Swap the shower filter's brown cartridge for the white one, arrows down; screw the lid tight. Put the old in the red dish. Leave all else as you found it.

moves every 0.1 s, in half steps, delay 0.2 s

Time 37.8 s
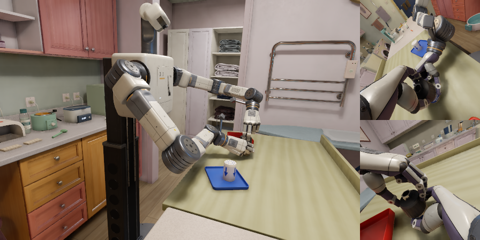C514 R585591494557550565575500434048t515515624i525578625m507579625r490541557l479540552e503565405 L586578494500600500515500599048t517486625i523422626m505423626r490458557l478458551e559523593

L498502500500414500500
L498502500500414500500t503453483m500523492r500499500
L500502500500410500500
L500502500502402500500
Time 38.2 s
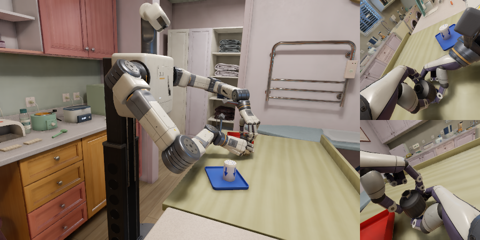C514 R585591494557550565575500434048t515515624i525578625m507579625r490542556l478542551e503565405 L586578494500600500463500593048t517486625i523422626m505423625r490458556l478458551e557522596

L500500500502390500500
L500500498500384500500
L502500498500384500500
L502500498502386500500
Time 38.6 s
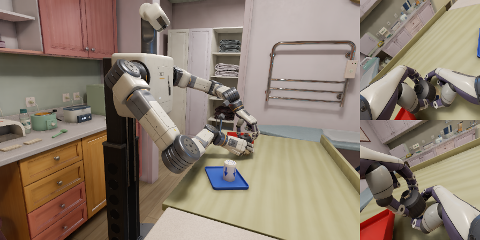C514 R585591494557550565575500434048t516515624i525578625m507579625r490542556l478542551e503565405 L586578495500600500413500550048t516486625i523422626m505423625r490457556l478458551e559528591

L500502498502386502500e539522388
L500502498502394502500e551456399
R500502500498500500500t505546483i496473493 L500502498502404502500e554402410
L500500500504406502500e544392417
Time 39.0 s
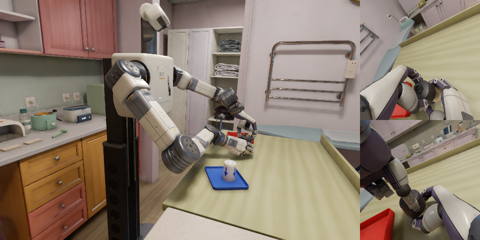C514 R585591494557550565575500434048t516515624i525578625m507579625r490542556l478542551e503565405 L586578494500600498404500473048t515486625i523422626m505423625r490457556l478458551e567537571

L500500500502398502500e530404419
L500500500502406502500e518434434
L500500500502442502500e508462459
L500500500500478504500
